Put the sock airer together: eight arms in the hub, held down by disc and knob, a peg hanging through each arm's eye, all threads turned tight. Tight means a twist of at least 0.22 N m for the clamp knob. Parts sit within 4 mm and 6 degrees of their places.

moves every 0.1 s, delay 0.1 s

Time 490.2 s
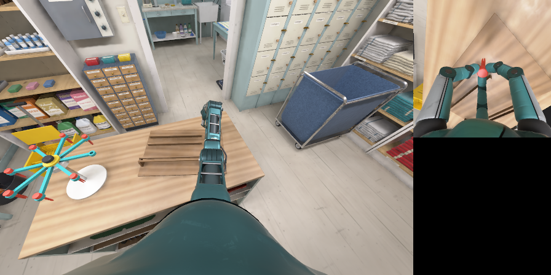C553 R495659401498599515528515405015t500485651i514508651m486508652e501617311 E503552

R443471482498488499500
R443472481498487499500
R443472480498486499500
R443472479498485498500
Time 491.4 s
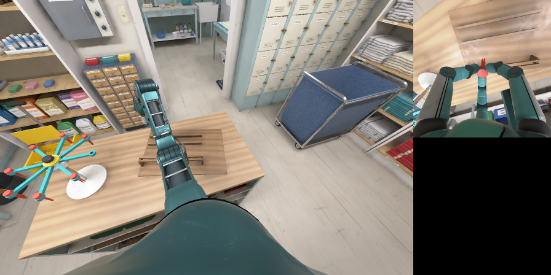C553 R423625370498600506582505443015t500485651i514508651m486508652e465607308 E503552

R446478470498484500500
R447479469498484500500
R446481467498485500500
R446483465498486500500
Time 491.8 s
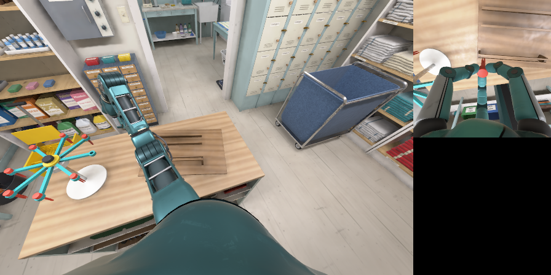C553 R400617356497600503593504464015t500485651i514508651m486508652e451597305 E503552

R447485464499487500500
R447487464499488500500
R449491463499490501500t500523486
R453496464499491501500
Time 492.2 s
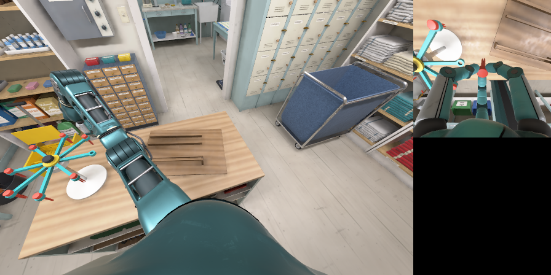C553 R377611340497600501598503481015t500485651i514508651m486508652e439587298 E503552

R466503473
R479508482
R491509492
R498507498
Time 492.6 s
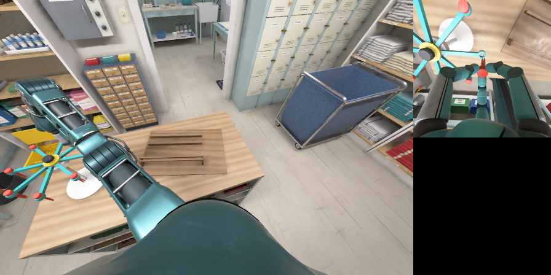C553 R367613332497600500599503485015t500485651i514508651m486508652e434584294 E503552

R501503501
hold
hold
hold
hold
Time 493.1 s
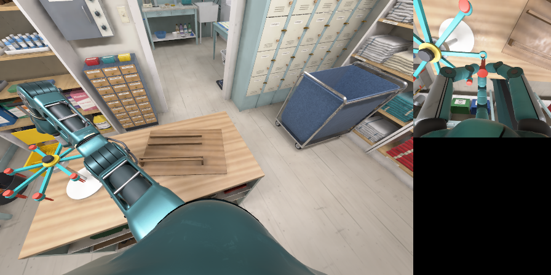C553 R367615332497600500599503485015t500485651i514508651m486508652e434586293 E503552

R500504500500499501500
R500508500501499503500
R500512500
R500514500
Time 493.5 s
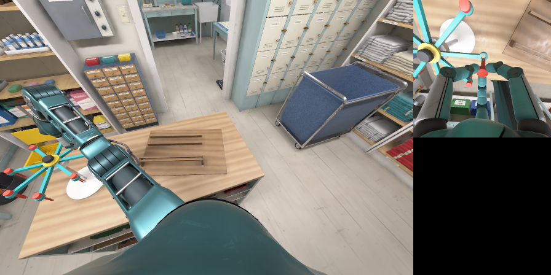C553 R367618332494600501599506486015t500485651i514508651m486508652e435590292 E503552

R499520500
R500527501
R500529501
R500527501
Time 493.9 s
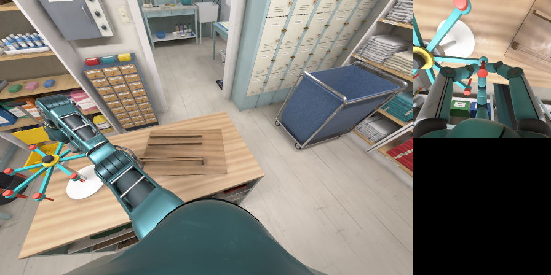C553 R367628332494600501599506486015t500485651i514508651m486508652e436595291 E503552

R500518500
R500509500
R500502500
hold
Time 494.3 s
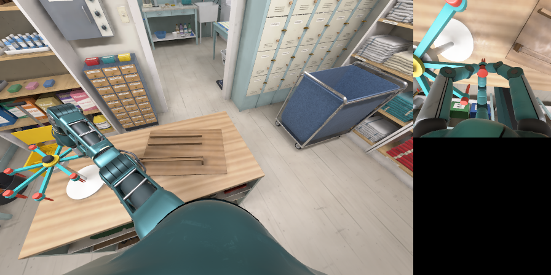C553 R367633332494600501599506486015t500485651i514508651m486508652e437597291 E503552

hold
Rt500512494i482490490m518490490
Rt500501500i499500500m501500500
Rt500499500i501500500m499500500
R500501500t500499500i501501500m499501500
Rt500498499i501501499m499501499
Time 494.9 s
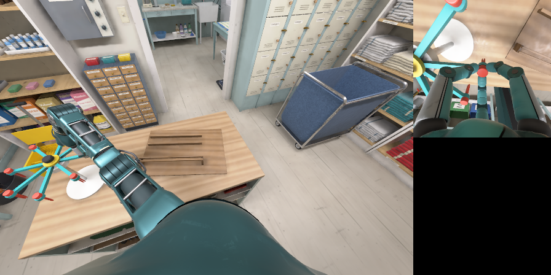C553 R367633332494600501599506486019t500483652i516509652m485509652e437598291 E503552

Rt500498499i501501499m498501499
R500497500t500490500i507504500m491505500
R500492500t500489501i509505500m489506500
R500486500m491505501
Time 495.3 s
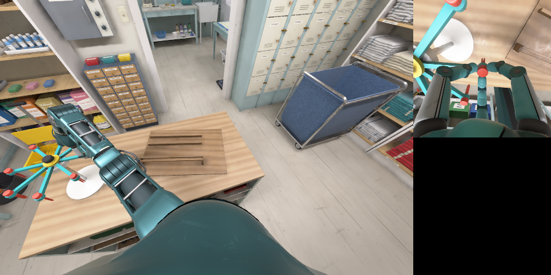C553 R367633332494600501599506486029t500477651i520511652m480512652e437597291 E503552

R500480500t500496501m496502501
R500476500i502501501
R500474500t500499500
R501478500
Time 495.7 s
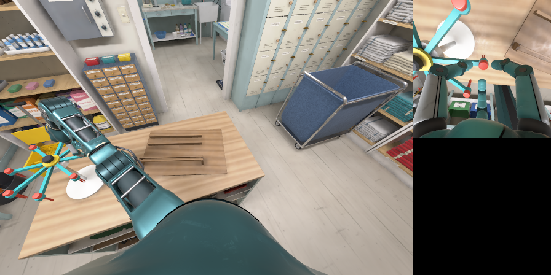C553 R367625332494600501599506486043t500470652i526515652m474515653e436594292 E503552

R501484500
R500493500
R500497500
hold
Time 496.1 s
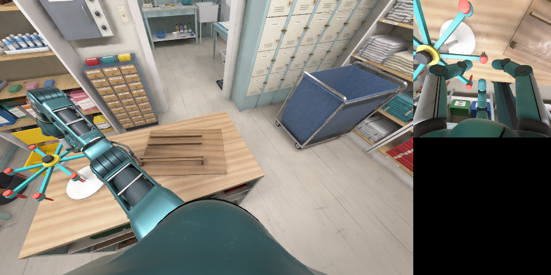C553 R367618332494600501599506486043t500470652i526515653m474515653e435590293 E503552

R500500500
hold
hold
hold
